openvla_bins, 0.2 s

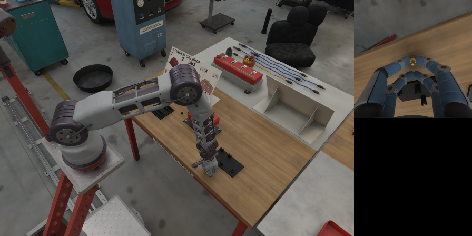R 175 277 1266, 16 62 77, -41 -67 62, 8, tips 18 -11 146, 18 12 147, -18 7 146, -18 -4 146. Base. Camera 1149, -1 -67 -74

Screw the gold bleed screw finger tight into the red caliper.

127 112 115 129 127 126 0 128 128 128 128 128 128 128 128 128 128 128 128 128 128 128
